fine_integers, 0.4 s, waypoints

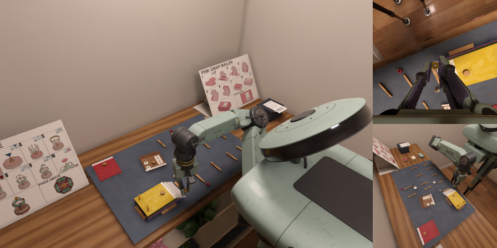R 462 117 906, 0 -1 -100, 39 92 -1, 15. Base. Camera -26 522 1685, 62 -51 -60, -64 -77 1
46202,11711,90551,-6222,-30775,141,1519,0,0,0

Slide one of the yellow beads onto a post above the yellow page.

49381,24599,93407,-6198,-30805,30,1152,-15,-4,0
